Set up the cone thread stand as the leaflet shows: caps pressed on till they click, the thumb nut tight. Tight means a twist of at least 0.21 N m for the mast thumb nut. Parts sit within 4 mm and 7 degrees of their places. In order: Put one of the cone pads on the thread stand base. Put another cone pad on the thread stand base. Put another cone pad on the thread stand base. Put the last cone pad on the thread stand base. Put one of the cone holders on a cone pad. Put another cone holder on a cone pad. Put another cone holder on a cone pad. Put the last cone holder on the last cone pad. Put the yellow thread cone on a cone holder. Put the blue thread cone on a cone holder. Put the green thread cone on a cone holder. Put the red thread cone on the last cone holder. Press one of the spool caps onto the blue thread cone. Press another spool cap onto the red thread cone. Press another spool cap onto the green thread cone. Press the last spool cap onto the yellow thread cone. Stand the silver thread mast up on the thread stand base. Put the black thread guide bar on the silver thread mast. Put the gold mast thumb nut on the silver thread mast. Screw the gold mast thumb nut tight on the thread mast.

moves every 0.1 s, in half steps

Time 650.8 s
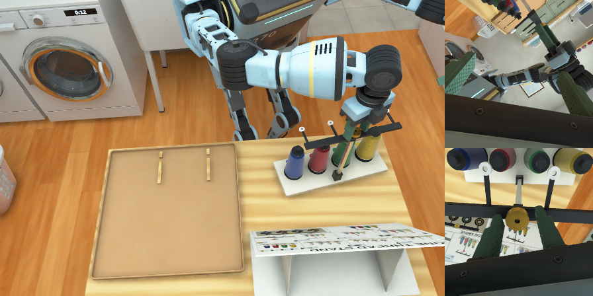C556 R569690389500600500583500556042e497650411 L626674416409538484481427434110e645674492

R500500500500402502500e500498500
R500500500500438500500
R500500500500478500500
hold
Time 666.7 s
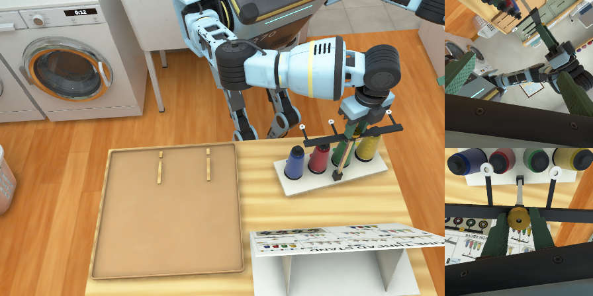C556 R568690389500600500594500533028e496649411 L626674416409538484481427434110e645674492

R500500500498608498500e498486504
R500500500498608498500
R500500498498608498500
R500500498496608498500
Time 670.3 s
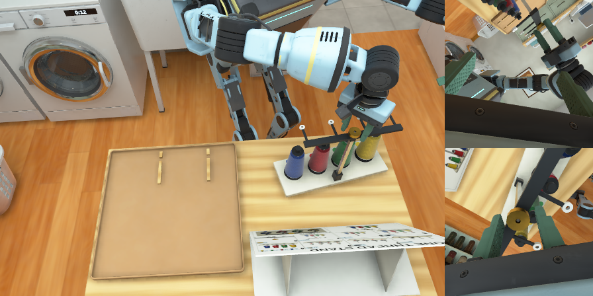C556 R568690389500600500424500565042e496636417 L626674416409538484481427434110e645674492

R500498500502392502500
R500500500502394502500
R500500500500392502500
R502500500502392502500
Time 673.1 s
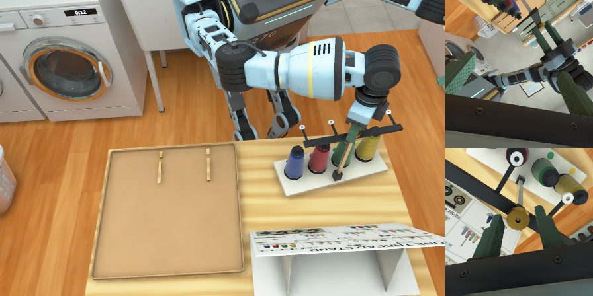C556 R568690389500600500555500584041e496650411 L626674416409538484481427434110e645674492

R500500500500500500460
R500500500500500500466
hold
R500500500500524500500
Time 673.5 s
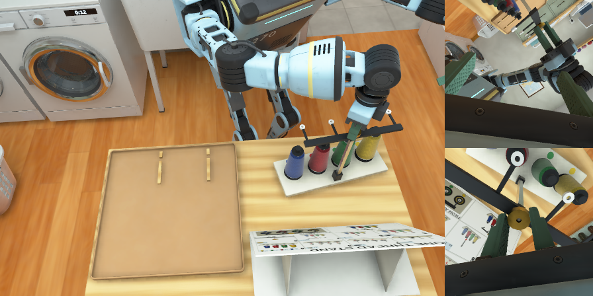C556 R568690389500600500557500582028e496650411 L626674416409538484481427434110e645674492

R500500500500564498500
R500500500498590498500
R500500500498600498500
R500500500498602498500
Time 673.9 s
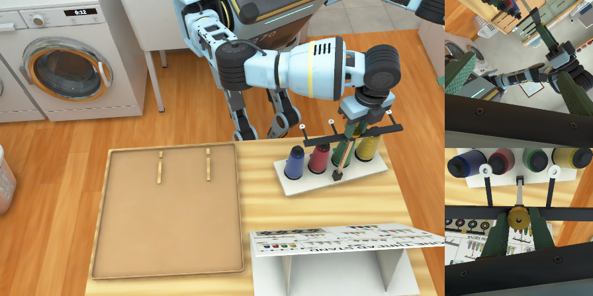C556 R568690389500600500596500530028e496650411 L626674416409538484481427434110e645674492

R500500498498602498500e498486504
R500500498498602498500
R500500500498602498500
R500500500496602498500
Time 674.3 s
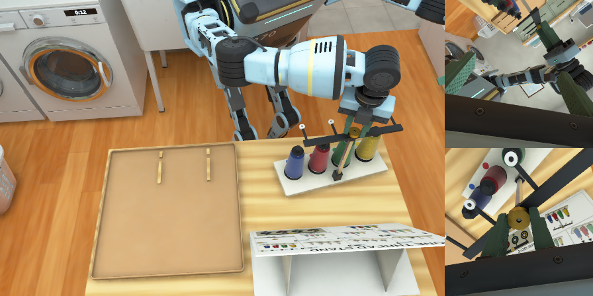C556 R568690389500600501589500455028e496648412 L626674416409538484481427434110e645674492

R500500500496602498500
R500500498498602498500
R500500498498602498500
R500500498496602498500e498484506
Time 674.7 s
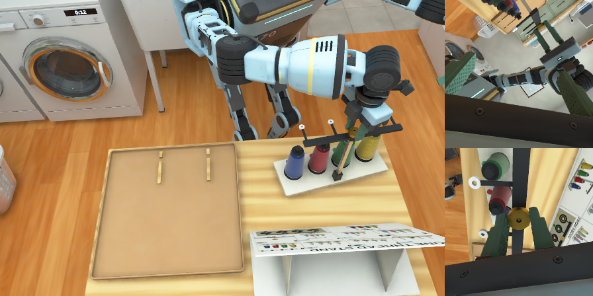C556 R568690389500600501534501406028e496646412 L626674416409538484481427434110e645674492

R500500498496602498500
R500500498496604498500
R500500498496602498500
R500500498496602498500
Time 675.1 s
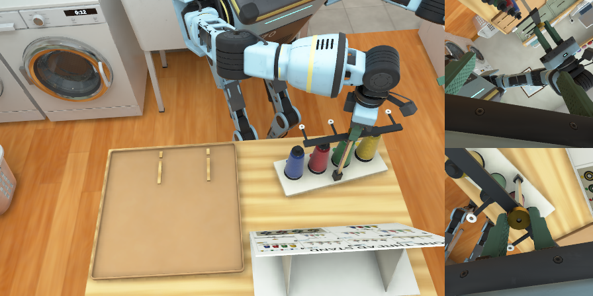C556 R568690389500600501458501409028e496644413 L626674416409538484481427434110e645674492

R500500498496602500500
R498500498496602500500
R498500500496602500500e501480508
R498500500498604500500
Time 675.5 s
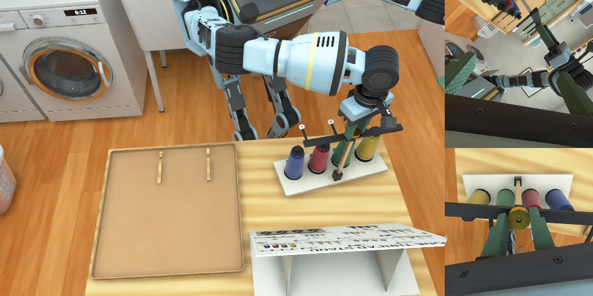C556 R568690389501600500407501463028e495641414 L626674416409538484481427434110e645674492

R500500500498604500500
R500500500498602500500
R500498498498602500500
R500498500498592500500
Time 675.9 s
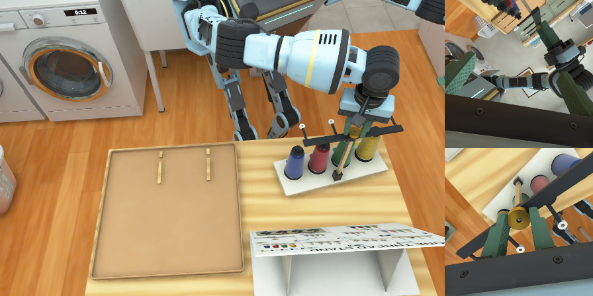C556 R568690389500600501407500537028e496639415 L626674416409538484481427434110e645674492

R498498500498574500500
R498498500498562500500e501484510
R498498500498558498500
R500498500498558498500
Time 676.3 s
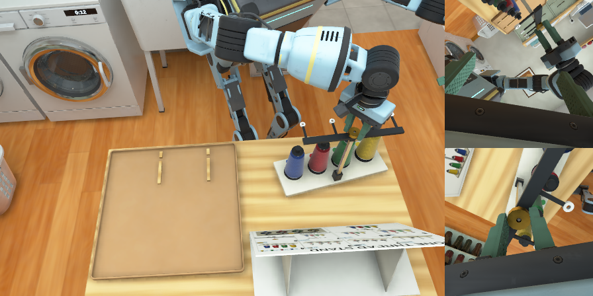C556 R568690389500600500433500574029e497636417 L626674416409538484481427434110e645674492

R498498500500558500500
R498498500500546500500
R500498500500524500500
hold
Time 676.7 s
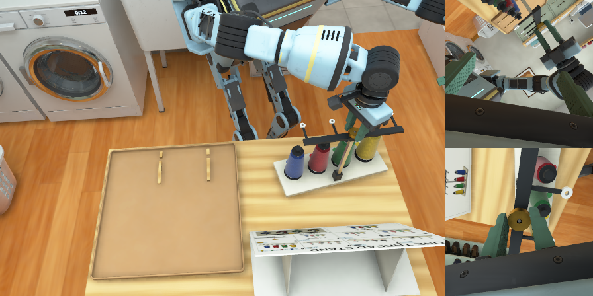C556 R568690389500600500454500589029e497635418 L626674416409538484481427434110e645674492

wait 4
R500498502
hold
hold
R502498502500486500500
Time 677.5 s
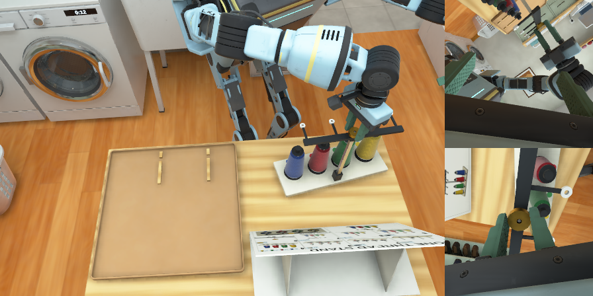C556 R568690389500600500453500588029e497635418 L626674415409538484481427434110e645674492

R502498502500474500500
R500498500500480500500
hold
hold
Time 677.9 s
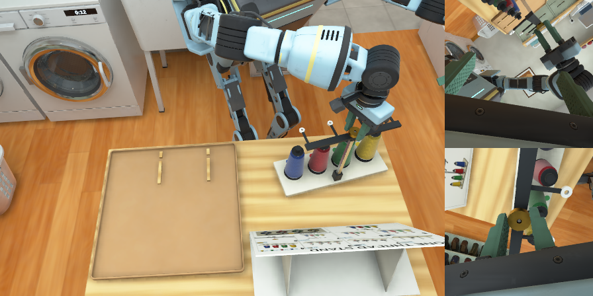C556 R568690389500600500443500582029e497635417 L626674416409538484481427434110e645674492

hold
R500498500500500500531
hold
hold
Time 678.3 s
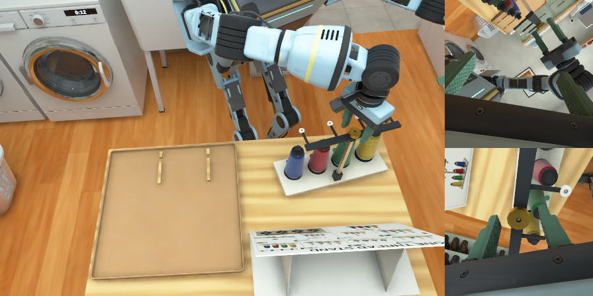C556 R568689389500600500443500582058e497635417 L626674416409538484481427434110e645674492

hold
hold
hold
R500486502
R500460502
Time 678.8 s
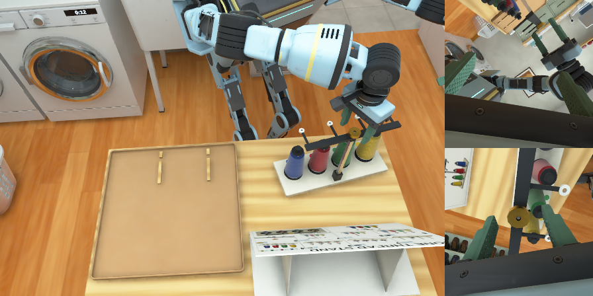C556 R568687389500600500443500582060e497635418 L626674415409538484481427434110e645674492

R497436510
R494422526
R488432551
R480458577
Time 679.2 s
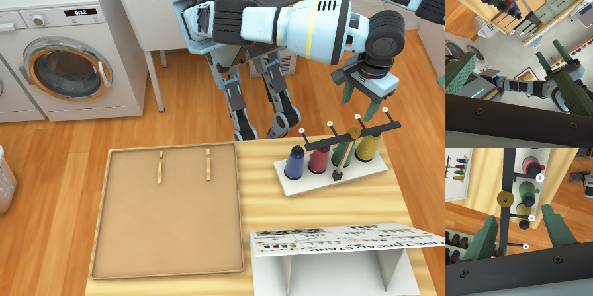C556 R567674395500600500443500582060e495628421 L626674416409538484481427434110e645674492

R475480592
R474488596e456478503
R477492586
R483494569
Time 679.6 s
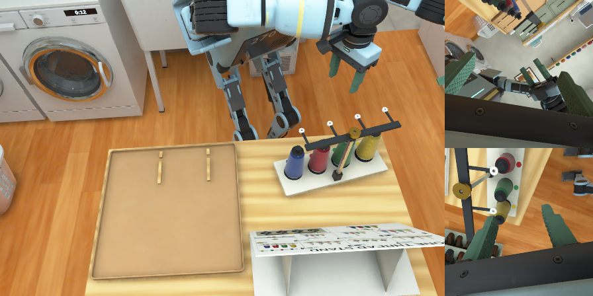C556 R561670416500600499443501582060e486622423 L626674416409538484481427434110e645674492

R488496545e486496499
R496498520
hold
R500502500502500500500
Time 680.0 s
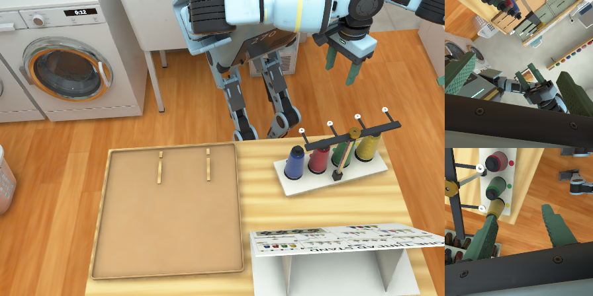C556 R560670420500600499443500582060e484621423 L626674415409538484481427434110e645674492

hold
R500500500
hold
hold
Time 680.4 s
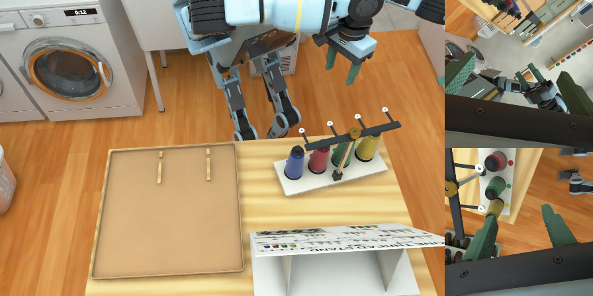C556 R560670420500600500443500582060e484621423 L626674416409538484481427434110e645674492

hold
hold
hold
hold
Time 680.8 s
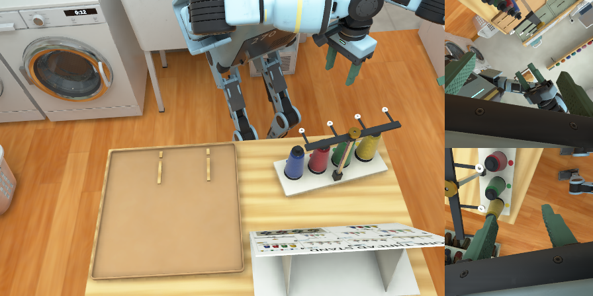C556 R560670420500600500443500582060e484622423 L626674416409538484481427434110e645674492

done
